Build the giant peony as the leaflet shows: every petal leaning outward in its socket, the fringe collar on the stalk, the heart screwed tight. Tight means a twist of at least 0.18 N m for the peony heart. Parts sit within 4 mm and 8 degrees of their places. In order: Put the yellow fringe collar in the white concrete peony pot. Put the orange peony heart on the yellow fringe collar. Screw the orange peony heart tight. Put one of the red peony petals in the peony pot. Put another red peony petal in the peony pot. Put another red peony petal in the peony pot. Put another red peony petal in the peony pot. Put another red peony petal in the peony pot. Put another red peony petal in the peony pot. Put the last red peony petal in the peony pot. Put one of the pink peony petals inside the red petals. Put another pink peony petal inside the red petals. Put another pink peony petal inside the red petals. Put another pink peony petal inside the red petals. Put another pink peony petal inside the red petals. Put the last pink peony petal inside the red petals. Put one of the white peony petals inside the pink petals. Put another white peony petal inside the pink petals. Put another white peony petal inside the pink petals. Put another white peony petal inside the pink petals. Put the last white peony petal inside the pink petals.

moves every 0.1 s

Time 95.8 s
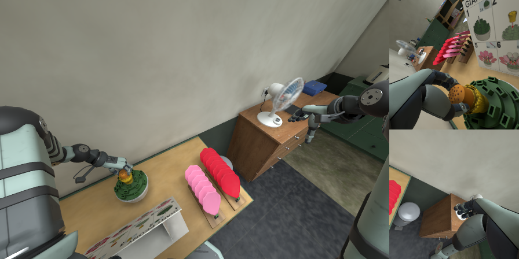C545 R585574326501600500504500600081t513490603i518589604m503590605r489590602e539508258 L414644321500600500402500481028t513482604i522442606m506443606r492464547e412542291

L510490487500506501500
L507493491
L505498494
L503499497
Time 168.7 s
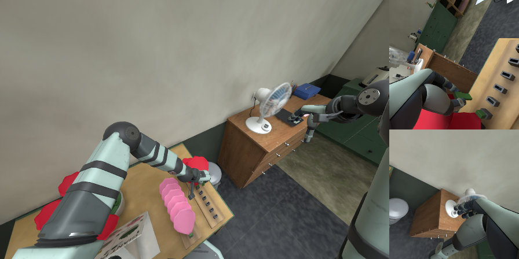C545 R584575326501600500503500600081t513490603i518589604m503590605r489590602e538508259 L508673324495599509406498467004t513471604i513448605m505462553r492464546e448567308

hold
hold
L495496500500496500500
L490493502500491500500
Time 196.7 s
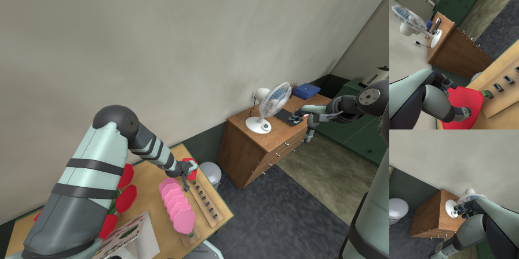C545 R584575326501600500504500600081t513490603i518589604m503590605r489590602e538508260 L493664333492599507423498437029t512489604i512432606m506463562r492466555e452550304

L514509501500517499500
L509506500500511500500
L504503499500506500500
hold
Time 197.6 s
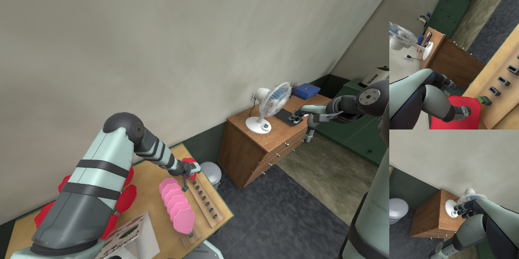C545 R584575326501600500504500600081t513490603i518589604m503590605r489590602e537508260 L496671333493599508414498449025t512486605i512434606m506463562r492466555e454558307

L498533499t500496500i500506500
L498532499t500496500i500506500
L499527499500500500500t500496500i500506500
L500521498t500496500i500507500
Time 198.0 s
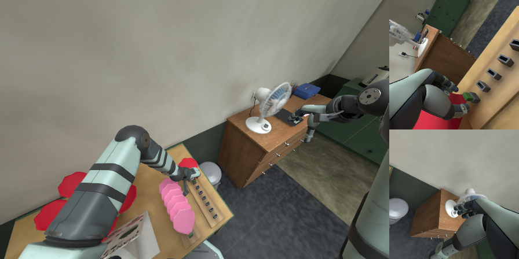C545 R584575326501600500504500600081t513490603i518589604m503590605r489590602e537508259 L496684333493599508414498448017t513482605i513441606m506463562r492466555e454571308

L500516498t500496500i500507500
L499508499t500496500i500507500
Lt500495500i501505500
Lt500495500i500501499
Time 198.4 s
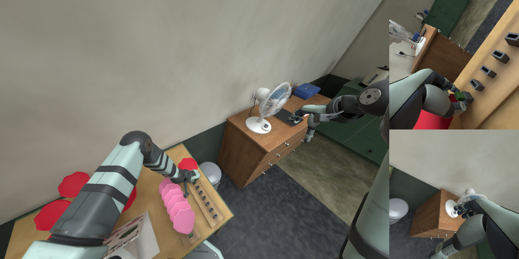C545 R584575326501600500504500600081t513490603i518589604m503590605r489590602e537508260 L496689333493599508414498448010t513477605i513447606m506463562r492466555e454576308

Lt500495500
Lt500495500
Lt500495500
Lt500495500i500501500
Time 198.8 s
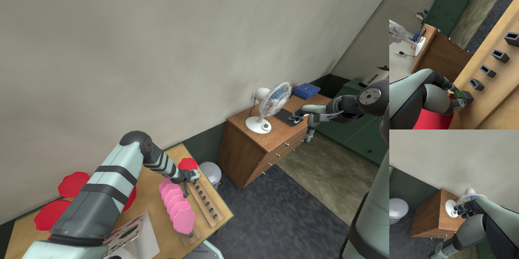C545 R584575326501600500504500600081t513490603i518589604m503590605r489590602e537508260 L496689333493599508414498448006t513473605i513446605m506463562r492466555e454576308

Lt500497499i501505499
Lt501492497i502511497m500501498r500500498
Lt501487495i502516495m500500497
L500498499i502515495r500500497
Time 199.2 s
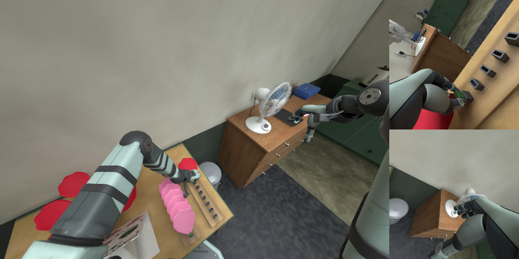C545 R584575326501600500504500600081t513490603i518589604m503590605r489590602e537508260 L496689333493599508414498448003t513471604i513447605m506463560r492466554e454576308

L500491499t501486495i502515495m500500497
L500483500m500500497r500500498
L500477500r500500498
L499473500m500500497r500500498
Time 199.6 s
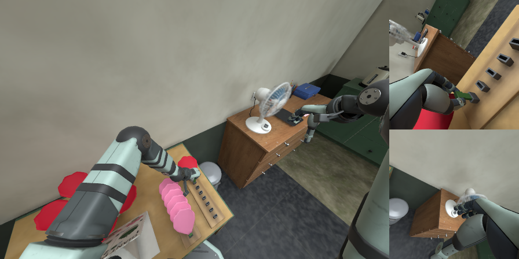C545 R584575326501600500504500600081t513490603i518589604m503590605r489590602e537508260 L496683333493599508414498448003t513471604i513447605m506463557r492466552e454570308

L492466499
L482461498500501500500m500500498r500500498
L467458496501503500500m500500498r500500498
L454458494502504501500
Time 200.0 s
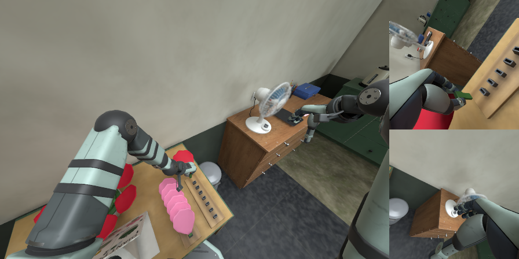C545 R584575326501600500504500600081t513490603i518589604m503590605r489590602e537508259 L487666333493599509413498450003t513471604i513447605m506463554r492466549e447553306

L447460494502504501500e457464485
L443464494502504501500m500499499r500499499
L440469493502505501500
L439474493502505501500
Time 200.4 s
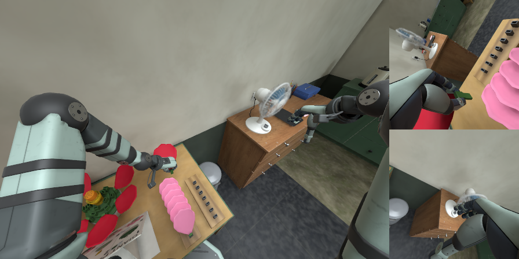C545 R584575326501600500504500600081t513490603i518589604m503590605r489590602e538508260 L463650330493599513410499456003t513471604i513447605m506462553r492465548e428538297

L437479493502505501500
L435483492502506501500r500499499
L435489492502506501500
L434494492502505501500
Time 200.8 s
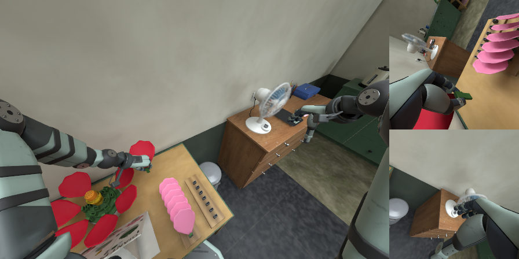C545 R584575326501600500503500600081t513490603i518589604m503590605r489590602e538508260 L435643327494598517407500464003t513471604i513447605m506462553r492464547e410533286

L434497492502505500500
L434499493502505500500
L433501493502505501500
L435502492502505501500
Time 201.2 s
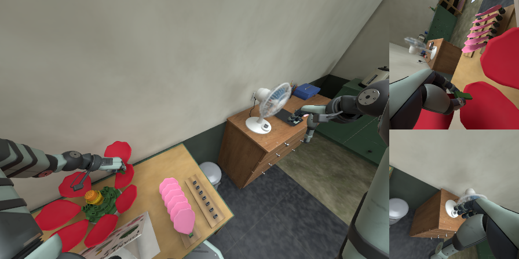C545 R584575327501600500503500600081t513490603i518589604m503590605r489590602e538508260 L406642324495598521404501471003t513471604i513447605m506462553r492464547e397538278

L438505492502504500500
L444508493502504500500
L458512494502503501500
L474517496
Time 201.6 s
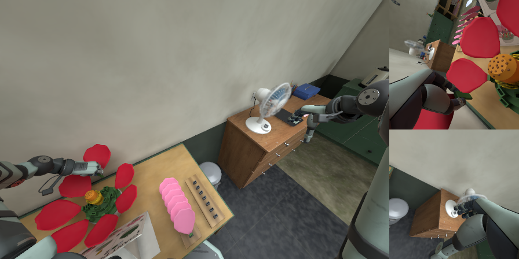C545 R584575327501600500503500600081t513490603i518589604m503590605r489590602e539508260 L381647321497597524403502477003t513471604i513447605m506462553r492464547e386550272

L489525496
L498531496
L502529496
L502522496501501500500
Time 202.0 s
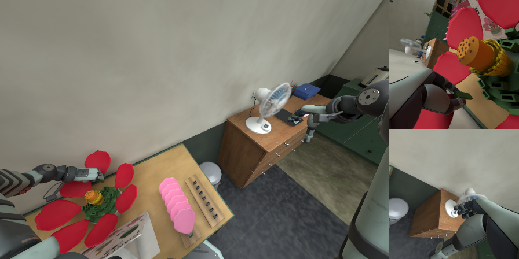C545 R585575327501600500504500600081t513490603i518589604m503590605r489590602e538508260 L378659320496597524403502477003t513471604i513447605m506462553r492464547e382561272

L501512497
hold
hold
L502498499
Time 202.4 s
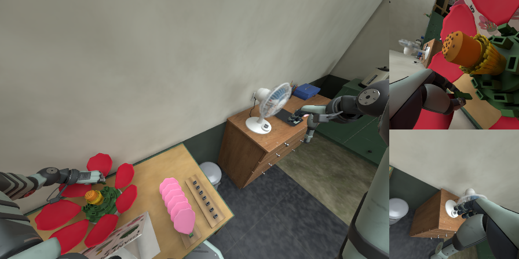C545 R585575327501600500504500600081t513490603i518589604m503590605r489590602e538508260 L378663319497597525402502478003t513471604i513447605m506462553r492464547e382564272

hold
hold
L502498499
L503498499
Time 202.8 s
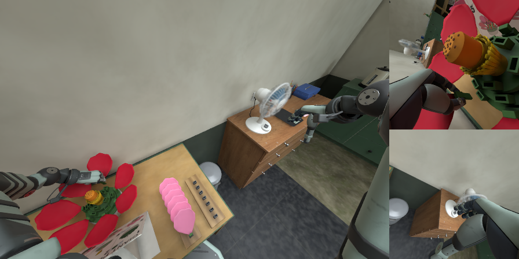C545 R584575327501600500504500600081t513490603i518589604m503590605r489590602e538508260 L379662319497597524402502478003t513471604i513447605m506462553r492464547e382564272

hold
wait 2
L501499498
L500501497499500500500
L500502496499501501500
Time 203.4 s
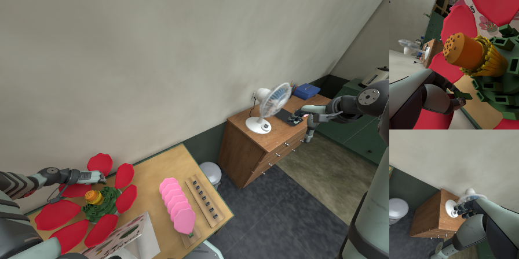C545 R584575327501600500504500600081t513490603i518589604m503590605r489590602e538508260 L379663319497597524402502478003t513471604i513447605m506462553r492464547e382564273

L500503495499501501500
L500503495499501500500
L500503495499501500500
L500503496
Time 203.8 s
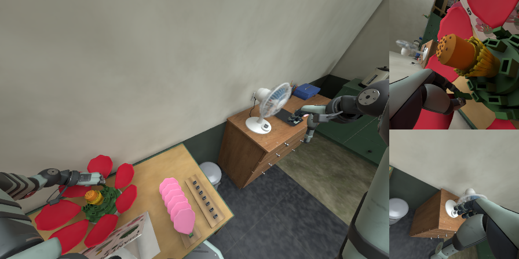C545 R584575327501600500504500600081t513490603i518589604m503590605r489590602e538508260 L378664317496597522402501480003t513471604i513447605m506462553r492464547e382565273

L500504498
L501505499
L501504499
L501504499
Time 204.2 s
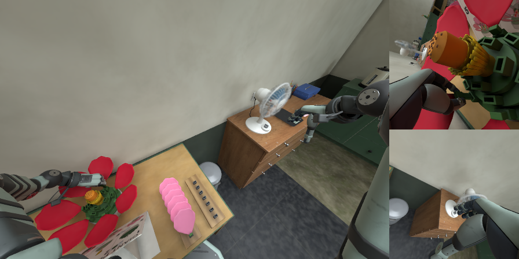C545 R584575327501600500504500600081t513490603i518589604m503590605r489590602e538508260 L378667317496597522402501480003t513471604i513447605m506462553r492464547e382567273

L501504499
L501504498
L501505498
L501504499
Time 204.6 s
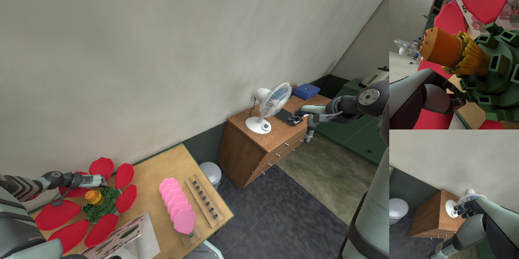C545 R584575327501600500504500600081t513490603i518589604m503590605r489590602e538508260 L378669317496597522402501480003t513471604i513447605m506462553r492464547e382569273

L501504499
L501504499
L501505499
L502504499
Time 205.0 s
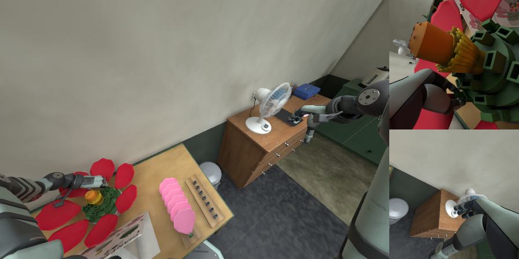C545 R584575327501600500504500600081t513490603i518589604m503590605r489590602e538508260 L378672317496597522402501480003t513471604i513447605m506462553r492464547e382572273

hold
Lt502487495
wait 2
L501499499t501492498i501508498
Lt500499500i500501500
Lt500501500i500499500
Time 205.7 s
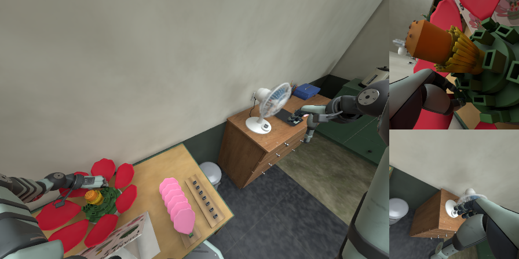C545 R584575327501600500504500600081t513490603i518589604m503590605r489590602e538508260 L378672317496597522402501480004t512471604i513447606m506462553r492464547e381572273

hold
Lt500501500i500499500
L501498499t500501500
L501496499t500504500i500496500
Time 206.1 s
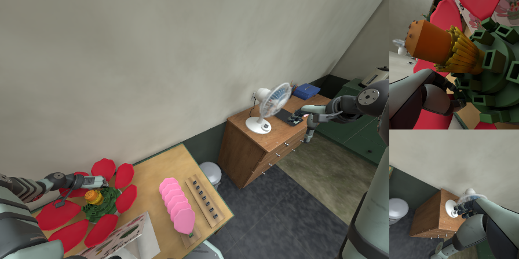C545 R584575327501600500504500600081t513490603i518589604m503590605r489590602e538508260 L378672317496597522402501480007t512473604i513445606m506462553r492464547e382572273

L501494499t500509500i500492500m500502503r500501504
L501489498t500512500i500490500m500500505
L501482499t500513500i500489500m499500505r500500505e499485496
L501476499i500494500m499500505r500501505
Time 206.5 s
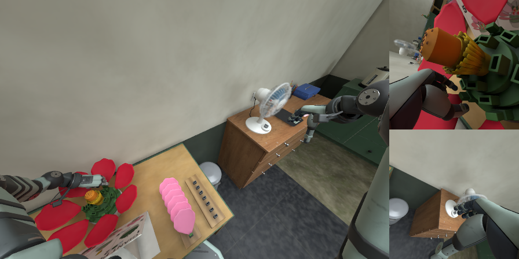C545 R585575327501600500504500600081t513490603i518589604m503590605r489590602e538508260 L378668317496597522402501480022t512484605i513435606m506463557r492465551e382568272

L500472498m499500504
L501468499m500501504r500501503
L501467500
L501473500
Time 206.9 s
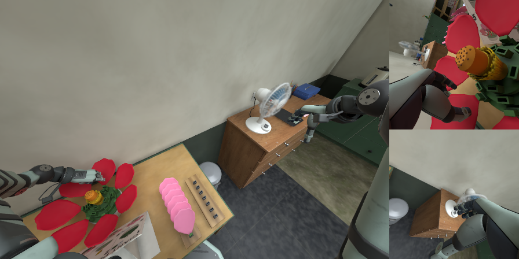C545 R584575327501600500504500600081t513490603i518589604m503590605r489590602e538508260 L378654317496597522402501480028t512489604i513433606m505464562r492466555e383556271

L501481499
L501490499
hold
hold
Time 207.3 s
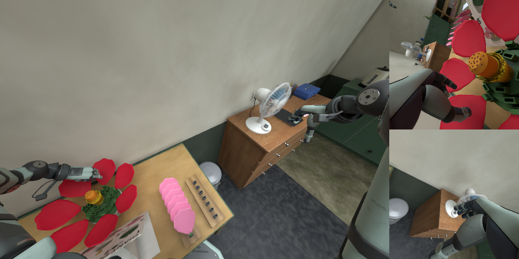C545 R584575327501600500504500600081t513490603i518589604m503590605r489590602e538508260 L378650317496597522402501480028t512489604i513433606m505464562r492466555e384553270

hold
Lt500502500i501497500m500500503
Lt500509501i503489501m499496519
Lt500516500i504484500m499476537
Lt501518499i505485499m500456538
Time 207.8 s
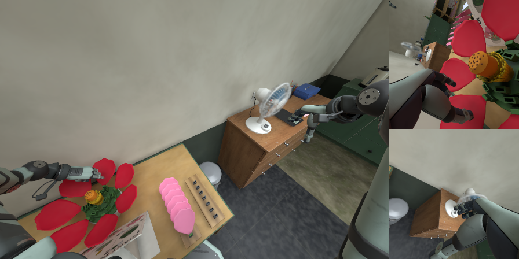C545 R584575327501600500504500600081t513490603i518589604m503590605r489590602e538508260 L378650317496597522402501480043t512497605i515422607m504460582r492466555e384553270

Lt501514498i505488498m501455524
Lm501467507
Li502497499m501483500
hold
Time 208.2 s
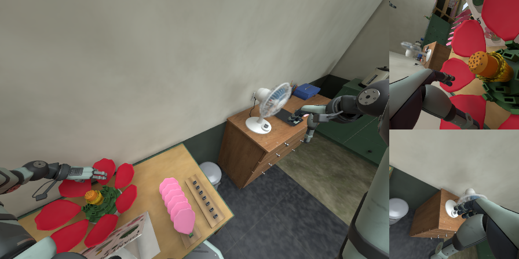C545 R584575327501600500504500600081t513490603i518589604m503590605r489590602e538508260 L378650317496597522402501480081t513510603i520412605m505415606r492466555e384553270

L502498499t500499501i500502501m500502500
L508496500499497501500t500495501i500505500m500508500
L516494501498493502500t500491501i500508500m500511500
L525492502497487504500t500489501i500509500m500511500
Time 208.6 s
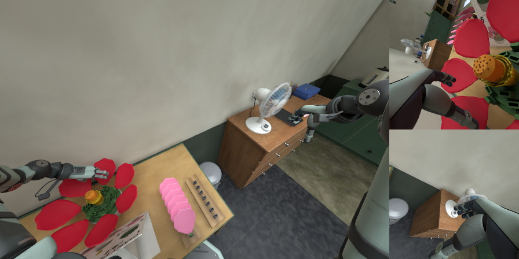C545 R585575327501600500504500600081t513490603i518589604m503590605r489590602e539508260 L381649318494598520403499475076t513507604i520418606m505418605r492466555e387549272

L532489503496481505500t500490501i500509500m500511500
L538488504495475506500i500510500m500511500
L542488505493470506500t500494499i500511500m500511500
L546488506492467506500t500493499i500511500m500511500
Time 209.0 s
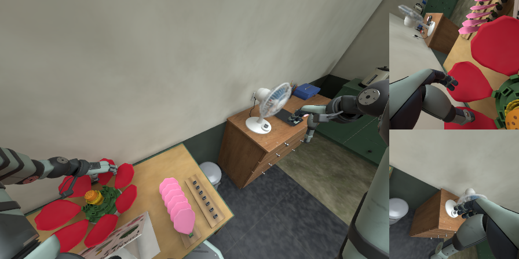C545 R584575327501600500504500600081t513490603i518589604m503590605r489590602e538508260 L396644320480598507420488442053t513496605i520430605m505432605r492466555e399534277

L549490507491466505500t500491500i500505500m500505500
L550493508490466503500t500490500i500505500m500504500
L549496508490466502500t499500500i500502500
L549501507490465500500t500496499i500505499m500504499r500500499
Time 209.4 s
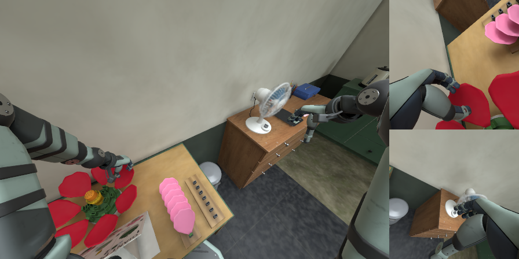C545 R584575327501600500504500600081t513490603i518589604m503590605r489590602e538508260 L414641322476596484454474415037t513487605i520437605m505438605r492466555e422524284

L549506507489464499500t500499500i500501500m500501500r499500500
L546510507489465497500t500495500
L544513506490465496500t500497500i500501500m500501500
L539515505491466495500t500491499i500505499m500503499r500500499
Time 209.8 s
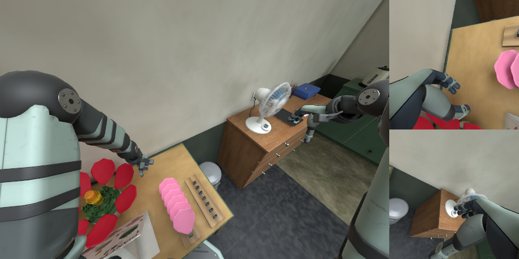C545 R584575326501600500504500600081t513490603i518589604m503590605r489590602e537508260 L438645325497590457508458410032t513484605i520439605m505440605r491466555e440528292

L535515505493468494500t500498500i501500500m500499500r501500500
L532514504494472494500i500498500
L527513502495478495500
L520510501497485497500
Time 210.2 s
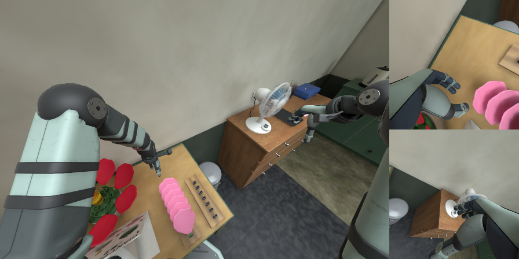C545 R584575326501600500504500600081t513490603i518589604m503590605r489590602e538508260 L453651327523585452539447425030t513482605i520439605m505439605r492466555e444535297

L514507501499491498500
L507503501500495498500
L502501499
hold
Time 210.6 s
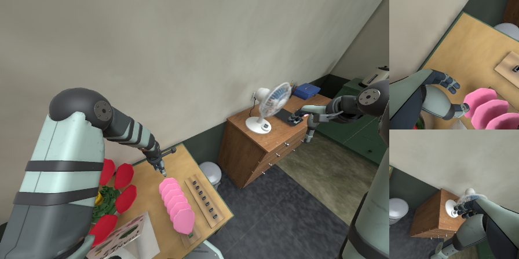C545 R584575326501600500504500600081t513490603i518589604m503590605r489590602e537508260 L457653328529584454545445429031t513482605i520439605m505439605r492466555e444537299

hold
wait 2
L499499499
L498500499
hold
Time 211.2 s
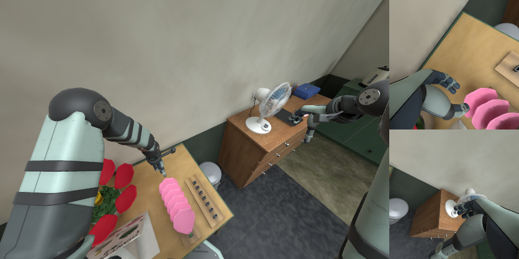C545 R584575326501600500504500600081t513490603i518589604m503590605r489590602e537508260 L457654328529584454545445429031t513482605i520439605m505439605r492466555e444537299

hold
hold
L499509497499501501500t500496500i500503500m500504500
L499518495t500495500i500504500m500505500
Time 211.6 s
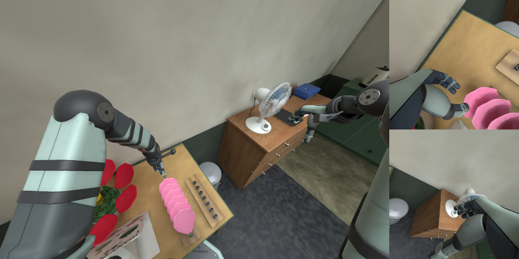C545 R584575326501600500504500600081t513490603i518589604m503590605r489590602e538508260 L456657327528583453545445429028t513480605i520440605m505441605r492466555e445539300

L502523491499501500500t500495500i500504500m500505500
L505524487t500495500i500504500m500505500
L506519487t500496500i500504500m500505500
L505513489t500496500i500504500m500505500
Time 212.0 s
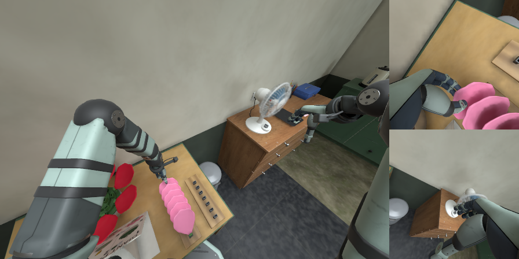C545 R584575326501600500504500600081t513490603i518589604m503590605r489590602e538508260 L458666323528583452544444430016t513475605i520445605m505447605r492466555e446546303

L503507493t500495500i500504500m500505500
Lt500495500i500504500m500505500
Lt500495500i500504500m500505500
Lt500495500i500504500m500505500
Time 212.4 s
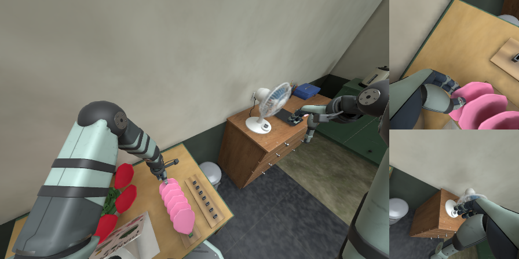C545 R584575326501600500504500600081t513490603i518589604m503590605r489590602e537508260 L459667322528583452544444430006t513469605i520450605m505453606r492466555e447547304

Lt500495500i500504500m500506500
Lt500495500i500505500
Lt500499499i500505500m500501499
Li500505500m500500499
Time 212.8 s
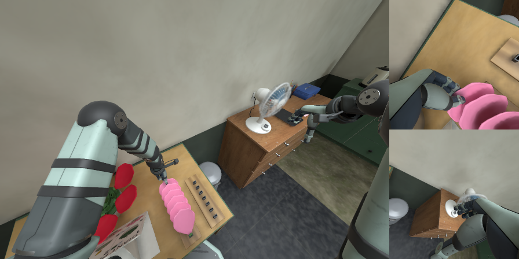C545 R584575326501600500504500600081t513490603i518589604m503590605r489590602e537508260 L459667322528583452544444430000t513467605i520454605m506455606r492466555e447547304

Lt500495499i500501500m500503499
Lt500490498i499501499m499506498r500500499
Lt501486496i499502498m499507497r500500497
Lt501486495i499504498m499508497
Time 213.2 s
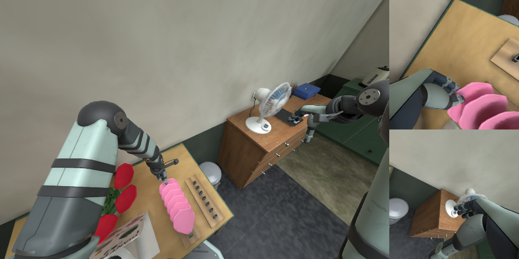C545 R584575326501600500504500600081t513490603i518589604m503590605r489590602e538508260 L459667322528583452544444430000t513465605i520455605m505456606r492466553e447547304

L500498499i499505498m500508496
L500492499r500500498
L500484499r500500498
L499481501
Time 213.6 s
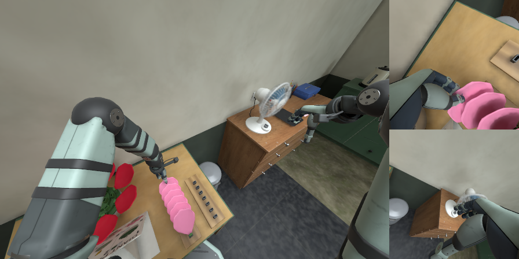C545 R584575326501600500504500600081t513490603i518589604m503590605r489590602e537508260 L459663322528583452544444430000t513465605i520455605m507456606r492466551e446544302

L497480505r500500498
L492481512
L487481520r500500498
L485476525
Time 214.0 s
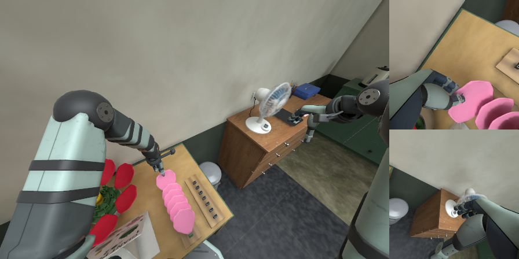C545 R584575326501600500504500600081t513490603i518589604m503590605r489590602e537508260 L455654329528583452544444430000t514465605i520455605m507456606r492466549e444539300

L484469526
L483465524500503500500r499499499
L483463521500508500500
L483462517500517500500
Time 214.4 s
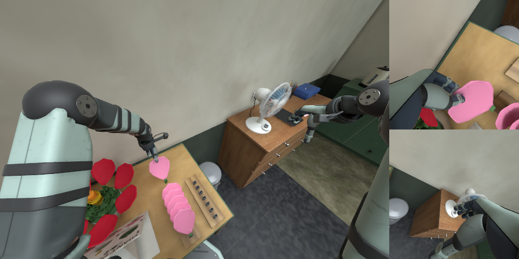C545 R584575326501600500504500600081t513490603i518589604m503590605r489590602e538508260 L448640338525583450540444427000t514465605i520455605m507456606r491465548e441532296

L484462514501525500500
L484464511501531500500r500499499
L484467508500533500500
L481469505500533500500
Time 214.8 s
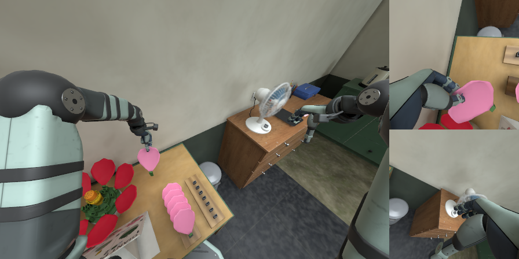C545 R584575326501600500504500600081t513490603i518589604m503590605r489590602e538508260 L439623344498583445499445417000t514465605i520455605m507456606r491464547e441527291

L478472502501531500500
L476480495501527500500
L475489487500524500500
L475499476500525500500
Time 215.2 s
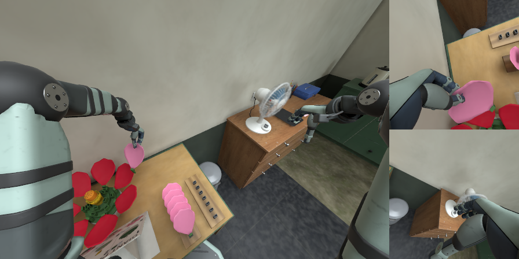C545 R584575326501600500504500600081t513490603i518589604m503590605r489590602e538508260 L428616340477584451465445424000t514465605i520455605m507456606r491464547e439523287

L475507468500528500500
L479510464500530500500
L483512463500531500500
L486513465500527500500
